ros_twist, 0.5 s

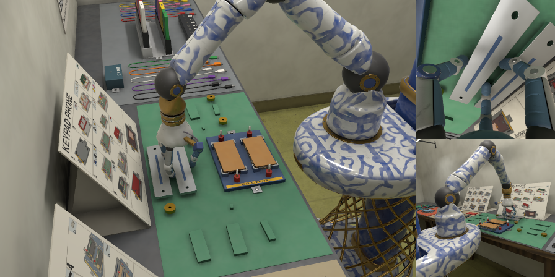R 552 -16 21, -1 0 -100, 100 -1 -1, 55, tips 0 -39 147, 27 18 147, -30 18 147. Base. Camera 662 822 768, -18 -77 -62, -97 23 -1

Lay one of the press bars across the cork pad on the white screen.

twist: {linear: {x: -0.001, y: -0.001, z: 0.000}, angular: {x: 0.00, y: 0.00, z: 0.00}}
gripper: {position: 0.034}
thumb: {thumb_x: 0.000, thumb_y: 0.024, thumb_z: -0.004}
index: {index_x: -0.006, index_y: -0.006, index_z: -0.007}
middle: {middle_x: 0.018, middle_y: -0.014, middle_z: -0.006}
cmd_vel: {linear: {x: 0.000, y: 0.000}, angular: {z: 0.000}}
